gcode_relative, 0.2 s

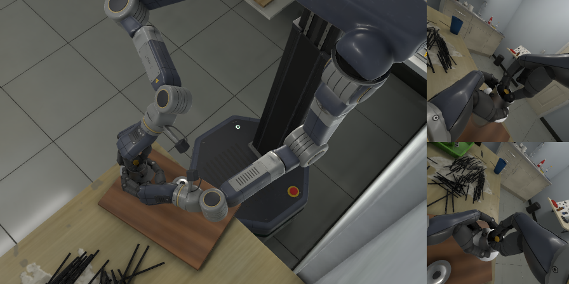R 505 -21 157, 0 1 -100, 99 -15 0, 7, tips 15 36 125, 24 57 126, 6 58 126, -10 42 56, -22 42 51. L 507 -16 130, -12 -94 -31, -99 12 0, 50, tips 16 -15 124, 24 -80 126, 6 -80 125, -10 -43 56, -22 -42 51. Base. Camera 758 473 1363, -34 -31 -89, -79 60 9

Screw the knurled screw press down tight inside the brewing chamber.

T1 G91 G1 X-0.4 Y0.0 Z-0.8 A0.0 B0.1 C-23.0 S0.0
T2 G91 G1 X0.1 Y0.3 Z0.0 A0.0 B0.0 C0.0 S35.4
